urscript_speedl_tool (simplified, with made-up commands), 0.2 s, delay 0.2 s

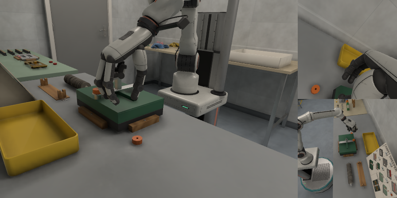R -64 200 549, 0 100 1, -88 1 -47, 40, tips 21 35 176, 34 97 178, 9 97 177, -14 57 94, -31 55 84. Camera 1145, 1 35 93, 100 -4 0

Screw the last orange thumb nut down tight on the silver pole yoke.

speedl(in_tool([0.116, 0.001, 0.137, 0.00, -0.01, -1.09]), a=5)
rq_move(179)
set_thumb([0.000, 0.000, 0.000])
set_index([0.000, 0.000, 0.000])
set_middle([0.000, 0.000, 0.000])
set_ring([0.000, 0.000, 0.000])
set_little([0.000, 0.000, 0.000])
